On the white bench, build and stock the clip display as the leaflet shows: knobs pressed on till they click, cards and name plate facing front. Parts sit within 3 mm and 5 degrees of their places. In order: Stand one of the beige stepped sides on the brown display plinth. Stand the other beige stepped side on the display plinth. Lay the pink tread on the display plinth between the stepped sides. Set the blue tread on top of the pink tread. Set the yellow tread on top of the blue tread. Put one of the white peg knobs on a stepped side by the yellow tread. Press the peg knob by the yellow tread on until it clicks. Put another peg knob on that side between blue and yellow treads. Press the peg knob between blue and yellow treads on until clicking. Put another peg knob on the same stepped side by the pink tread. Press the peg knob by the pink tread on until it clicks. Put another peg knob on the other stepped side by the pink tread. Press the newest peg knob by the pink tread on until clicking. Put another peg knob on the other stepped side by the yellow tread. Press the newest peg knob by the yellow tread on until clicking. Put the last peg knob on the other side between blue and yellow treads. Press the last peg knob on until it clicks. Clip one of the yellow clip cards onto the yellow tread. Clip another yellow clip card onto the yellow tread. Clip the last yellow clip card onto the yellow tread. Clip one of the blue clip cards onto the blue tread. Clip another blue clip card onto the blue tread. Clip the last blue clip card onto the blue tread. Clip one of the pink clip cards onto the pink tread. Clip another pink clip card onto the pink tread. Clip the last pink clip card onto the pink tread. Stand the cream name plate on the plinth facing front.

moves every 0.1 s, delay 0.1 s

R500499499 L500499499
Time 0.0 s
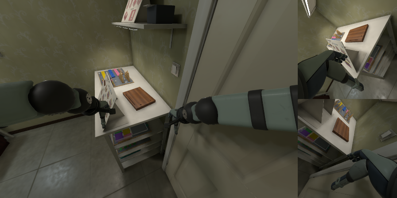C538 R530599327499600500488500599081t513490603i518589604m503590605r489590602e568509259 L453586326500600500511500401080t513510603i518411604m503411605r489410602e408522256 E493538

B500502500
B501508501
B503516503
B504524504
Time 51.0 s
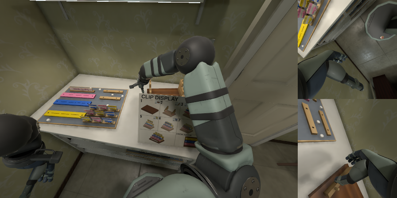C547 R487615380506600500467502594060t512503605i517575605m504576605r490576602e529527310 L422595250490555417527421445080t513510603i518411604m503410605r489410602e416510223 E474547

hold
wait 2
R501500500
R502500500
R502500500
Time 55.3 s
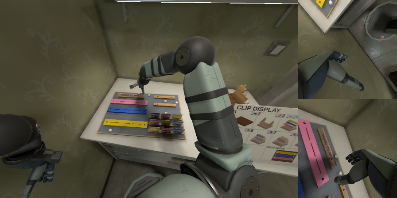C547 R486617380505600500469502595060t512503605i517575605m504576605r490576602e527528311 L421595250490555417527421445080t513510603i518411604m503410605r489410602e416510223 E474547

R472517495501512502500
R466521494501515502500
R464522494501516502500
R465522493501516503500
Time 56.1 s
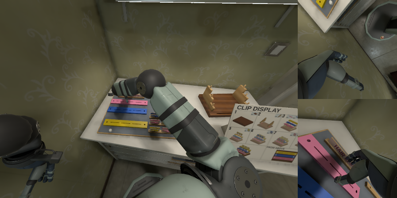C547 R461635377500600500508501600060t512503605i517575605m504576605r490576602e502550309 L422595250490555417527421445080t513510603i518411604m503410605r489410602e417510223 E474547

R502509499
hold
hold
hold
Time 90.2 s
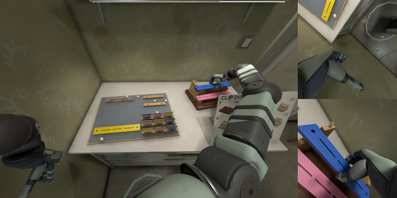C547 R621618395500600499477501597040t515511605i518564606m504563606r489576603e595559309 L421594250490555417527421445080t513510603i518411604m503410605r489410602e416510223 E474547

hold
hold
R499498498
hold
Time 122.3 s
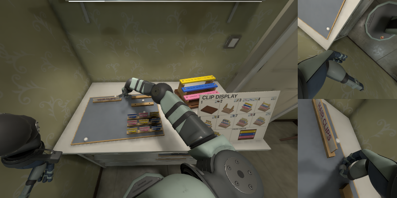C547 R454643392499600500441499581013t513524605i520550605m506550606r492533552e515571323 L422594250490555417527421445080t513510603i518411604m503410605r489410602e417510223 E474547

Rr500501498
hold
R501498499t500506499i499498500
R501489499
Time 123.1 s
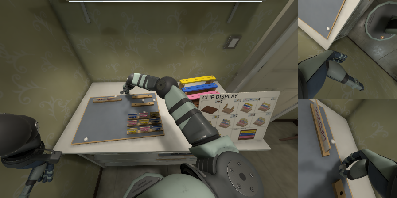C547 R462634392499600500439499580013t513524605i520550605m506549605r492535550e524561325 L422594250490555417527421445080t513510603i518411604m503410605r489410602e417510223 E474547

R552481504500495500500
R553482505500495500500
R553483504500495500500
R552482503500495500500
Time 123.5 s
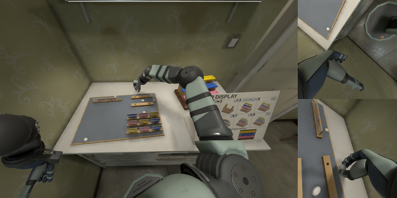C548 R484626394499600501433499575013t513524605i520550605m506549605r492535550e545553327 L422594250490555417527421445080t513510603i518411604m503410605r489410602e416510223 E474547

R551482504499495500500
R552482504499495500500
R552482504500495500500
R551483504500495500500
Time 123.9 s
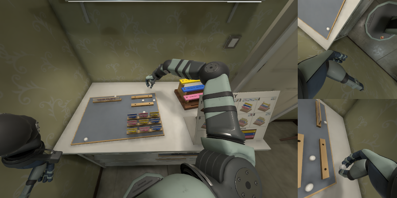C548 R507618397498600501428498569013t513524605i520550605m506549605r492535550e562548323 L422594250490555417527421445080t513510603i518411604m503410605r489410602e416510223 E474547

R552482504500495500500
R551482504500495499500
R551482504500495499500
R551482504500495500500
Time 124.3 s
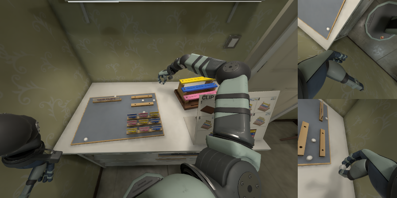C547 R530611399499600501422499563013t513524605i520550605m506549605r492535550e573547319 L421594250490555417527421445080t513510603i518411604m503410605r489410602e416510223 E474547

R550482503500495500500
R551481503500495500500
R550482504500495500500
R547484503500496500500
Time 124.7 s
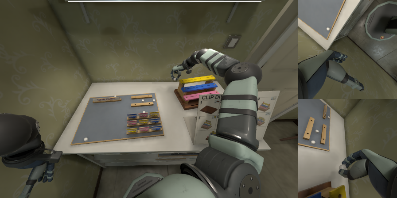C547 R553603401498600501418498557013t513524605i520550605m506549605r492535550e577547317 L421594250490555417527421445080t513510603i518411604m503410605r489410602e416510223 E474547

R542488502500496499500
R525500501
R507511500
R500510498500500500500
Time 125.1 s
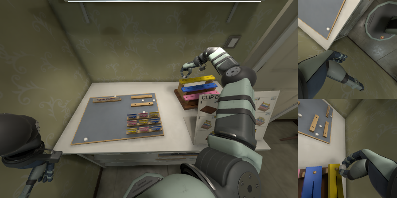C548 R565603402499600501416498554013t513524605i520550605m506549605r492535550e577551319 L421594250490555417527421445080t513510603i518411604m503410605r489410602e416510223 E474547

hold
R499499498
hold
hold
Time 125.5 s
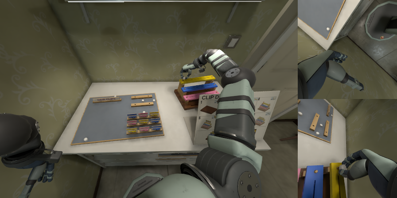C547 R565605402499600501416498554013t513524605i520550605m506549605r492535550e577552319 L421594250490555417527421445080t513510603i518411604m503410605r489410602e416510223 E474547

hold
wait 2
R497498497
hold
hold
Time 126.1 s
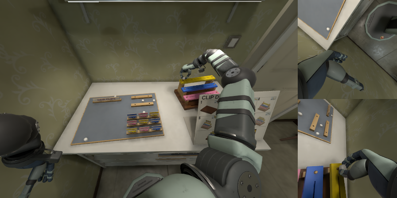C548 R564604402499600501416498554013t513524605i520550605m506549605r492535550e578551319 L421594250490555417527421445080t513510603i518411604m503410605r489410602e416510223 E474547

hold
R498504498
R497508498499500499500
R498506498
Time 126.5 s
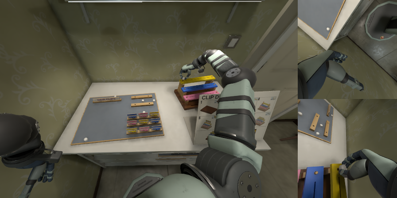C547 R564606402499600500416499554013t513524605i520550605m506549605r492535550e577552319 L421594250490555417527421445080t513510603i518411604m503410605r489410602e416510223 E474547

hold
hold
R499498498
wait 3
R500499498
hold
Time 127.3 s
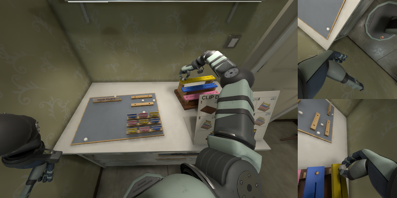C548 R563607402499600500416500554013t513524605i520550605m506549605r492535550e577552319 L421594250490555417527421445080t513510603i518411604m503410605r489410602e416510223 E474547

R501500498499500499500
hold
R499500499500500500500
R499501498
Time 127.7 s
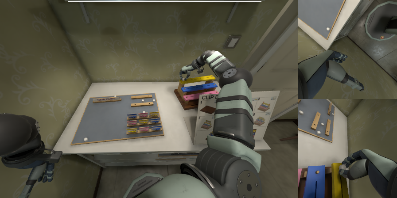C548 R564607402500600499416501554013t513524605i520550605m506549605r492535550e576553320 L421594250490555417527421445080t513510603i518411604m503410605r489410602e416510223 E474547

R500501498
R500501498
R499501498
R499502498
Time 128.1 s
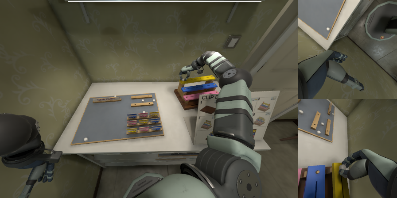C548 R564608402500600499416500554013t513524605i520550605m506549605r492535550e577553320 L421594250490555417527421445080t513510603i518411604m503410605r489410602e416510223 E474547

hold
R499500498
hold
hold
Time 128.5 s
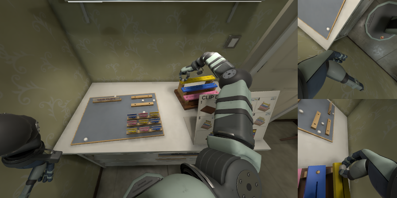C548 R564609402500600499416500554013t513524605i520550605m506549605r492535550e577554320 L421594250490555417527421445080t513510603i518411604m503410605r489410602e416510223 E474547

R500499498
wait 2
Rt499505499i500499500m499497499
Rt500502500m500499500
Rt500499500i500501500m500501500
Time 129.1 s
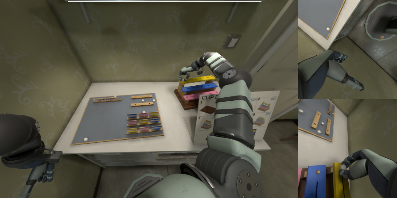C547 R564609402500600499416500554013t513524605i520550606m505549605r492535550e577554320 L421594250490555417527421445080t513510603i518411604m503410605r489410602e416510223 E474547

hold
Rt500499500i500501500m500501500
Rt500499500i500502500m500501500
Rt500497500i500503500m500503500
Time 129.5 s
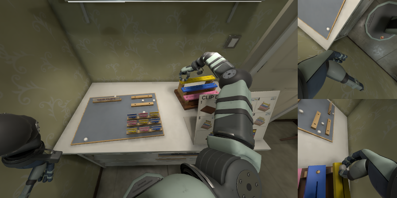C548 R564609402500600499416500554016t513522605i520551606m506551605r492535550e577554320 L421594250490555417527421445080t513510603i518411604m503410605r489410602e416510223 E474547

Rt500495500i500507500m500507500r500499502
Rt500497500r500499504
Rt500499500r500499504
Rt500502500r500499504
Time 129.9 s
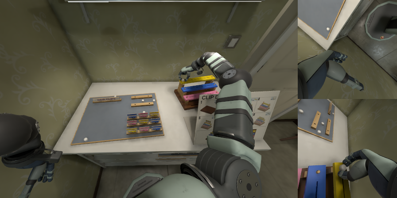C548 R564609402500600499416500554026t513519605i520557606m506557605r492534552e577554320 L421594250490555417527421445080t513510603i518411604m503410605r489410602e416510223 E474547

hold
hold
hold
R499497498
R498491499
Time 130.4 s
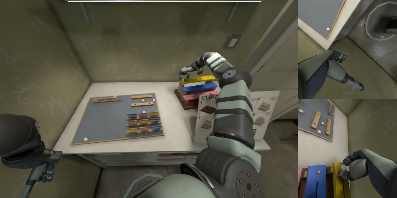C548 R564609402500600499416500554025t513520605i520558606m506558605r492534555e577554320 L421594250490555417527421445080t513510603i518411604m503410605r489410602e416510223 E474547

R496486500
R492487502501500501500
R489493504
R492497502
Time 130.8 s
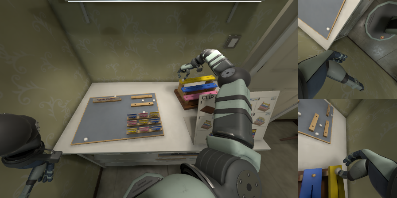C547 R561605404499600500416499554025t513521605i520558606m506558605r492534555e574553321 L421594250490555417527421445080t513510603i518411604m503410605r489410602e416510223 E474547

hold
hold
hold
R500499498
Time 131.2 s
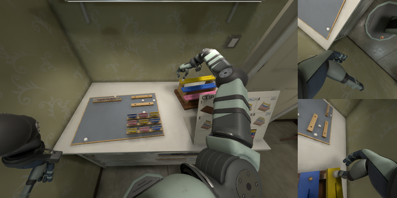C548 R560605404499600500416499554025t513521605i520558606m506558605r492534555e574553321 L421594250490555417527421445080t513510603i518411604m503410605r489410602e416510223 E474547

hold
hold
hold
R499501498
R499504499
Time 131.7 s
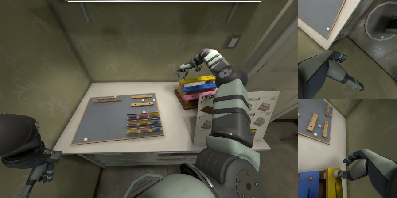C548 R560605404499600500416499554025t513521605i520558606m506558605r492534555e574553321 L421594250490555417527421445080t513510603i518411604m503410605r489410602e416510223 E474547

R500506499
R499506498
R499508498
R500511498500500501500t499500500
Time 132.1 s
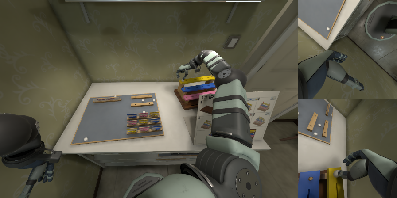C547 R560607405499600500416499554026t513520605i520558606m506558605r492534555e574555322 L421594250490555417527421445080t513510603i518411604m503410605r489410602e416510224 E474547

R500514499
R501517499
hold
R502517500499500500500
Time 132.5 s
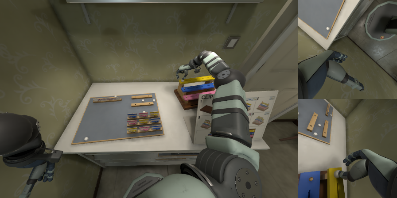C547 R560607406499600501416498554025t512520604i520558606m506558605r492534555e574555324 L421595251490555417527421444080t513510603i518411604m503410605r489410602e416510226 E474547

R502512500
R502507500
R502501500t502501501
R502496499
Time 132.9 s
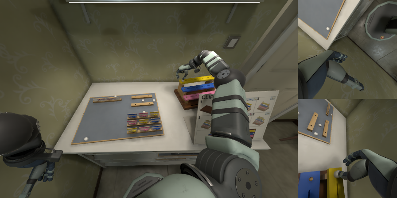C547 R560606405499600500416500554026t512520605i520558606m506558605r492534555e573555322 L421594251490555417527421445080t513510603i518411604m503410605r489410602e416510224 E474547

R501493498t501501500
R500492497
R499494497
Rt499500500
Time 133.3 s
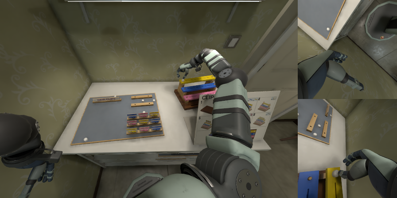C547 R560604405498600500416499554025t513521605i520558606m506558605r492534555e574553321 L421594250490555417527421445080t513510603i518411604m503410605r489410602e416510223 E474547

hold
hold
hold
hold
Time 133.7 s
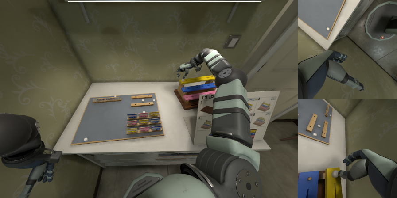C548 R560604405498600500416499554025t513521605i520558606m506558605r492534555e574553321 L421594250490555417527421445080t513510603i518411604m503410605r489410602e416510223 E474547

R493494495500498500500t500499500m500501500
R485491493500495500500t500497500i500503500m500503500
R472501489500490500500
R459514484500485500500
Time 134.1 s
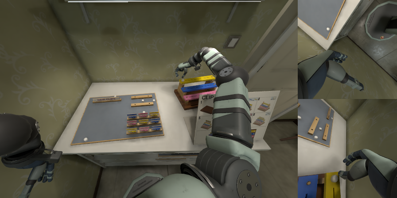C547 R553604402498600500411499546029t512519605i520560606m506560605r492534555e573551321 L421594250490555417527421445080t513510603i518411604m503410605r489410602e416510223 E474547

R454518483501483500500
R454519483501483500500
R455520482500483500500
R454520482500483500500
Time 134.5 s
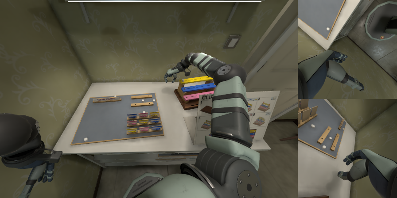C548 R534612396499600500402499522030t512518605i520561606m506561605r492534555e569550322 L421594250490555417527421445080t513510603i518411604m503410605r489410602e416510223 E474547

R453519483500483500500
R453519483500483500500
R454519482500483500500
R453519482500483501500
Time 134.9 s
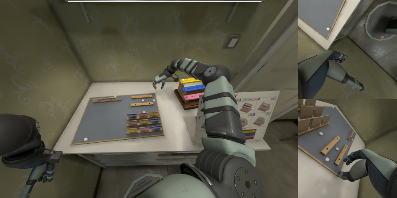C548 R513621389499600500400499495030t512518605i520561606m506561605r492534555e559554326 L422594250490555417527421445080t513510603i518411604m503410605r489410602e416510223 E474547

R455519483500483501500
R455519483501483500500
R458519484501485500500
R464519486500487500500
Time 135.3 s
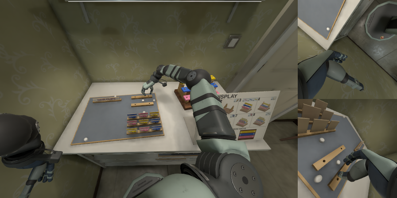C548 R494630382499600500404499471030t512518605i520561606m506561605r492534555e546561329 L422594250490555417527421445080t513510603i518411604m503410605r489410602e416510223 E474547

R480518491500492500500
R494516496
R501510499
hold
